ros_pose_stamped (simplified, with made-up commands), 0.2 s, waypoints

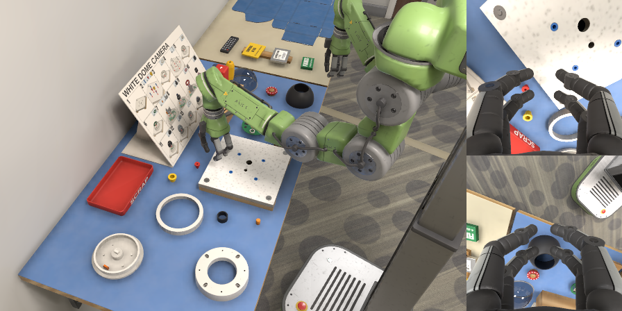R 404 -387 130, 0 1 -100, -64 77 1, 17, tips 18 -17 147, 18 17 146, -18 16 146, -18 -16 146. L 536 159 86, -5 1 -100, -95 32 5, 30, tips 18 23 147, 18 -23 147, -18 -23 147, -18 23 146. Base. Camera -27 900 1042, 38 -57 -72, -82 -57 2
right_pose: {position: {x: 0.4038, y: -0.3870, z: 0.1301}, orientation: {x: -0.339, y: 0.941, z: 0.003, w: 0.001}}
right_gripper: {position: 0.0174}
right_thumb: {thumb_x: 0.0184, thumb_y: -0.0167, thumb_z: 0.1470}
right_index: {index_x: 0.0184, index_y: 0.0167, index_z: 0.1464}
right_middle: {middle_x: -0.0184, middle_y: 0.0161, middle_z: 0.1462}
right_ring: {ring_x: -0.0184, ring_y: -0.0164, ring_z: 0.1463}
left_pose: {position: {x: 0.5358, y: 0.1594, z: 0.0861}, orientation: {x: 0.583, y: -0.812, z: -0.018, w: 0.016}}
left_gripper: {position: 0.0305}
left_thumb: {thumb_x: 0.0184, thumb_y: 0.0233, thumb_z: 0.1467}
left_index: {index_x: 0.0184, index_y: -0.0232, index_z: 0.1466}
left_middle: {middle_x: -0.0184, middle_y: -0.0231, middle_z: 0.1468}
left_ring: {ring_x: -0.0184, ring_y: 0.0234, ring_z: 0.1465}
base: {forward: 0.0000, left: 0.0000, turn_left: 0.000}

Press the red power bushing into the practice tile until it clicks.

right_pose: {position: {x: 0.4036, y: -0.3876, z: 0.1297}, orientation: {x: -0.343, y: 0.939, z: 0.005, w: 0.000}}
right_gripper: {position: 0.0179}
right_index: {index_x: 0.0184, index_y: 0.0168, index_z: 0.1463}
right_middle: {middle_x: -0.0184, middle_y: 0.0156, middle_z: 0.1463}
right_ring: {ring_x: -0.0184, ring_y: -0.0153, ring_z: 0.1461}
left_pose: {position: {x: 0.5599, y: 0.1751, z: 0.0848}, orientation: {x: 0.462, y: -0.887, z: -0.009, w: 0.008}}
left_gripper: {position: 0.0307}
left_thumb: {thumb_x: 0.0184, thumb_y: 0.0236, thumb_z: 0.1469}
left_index: {index_x: 0.0184, index_y: -0.0231, index_z: 0.1465}
left_middle: {middle_x: -0.0184, middle_y: -0.0234, middle_z: 0.1469}
left_ring: {ring_x: -0.0184, ring_y: 0.0234, ring_z: 0.1464}
base: {forward: -0.0002, left: -0.0003, turn_left: 0.000}
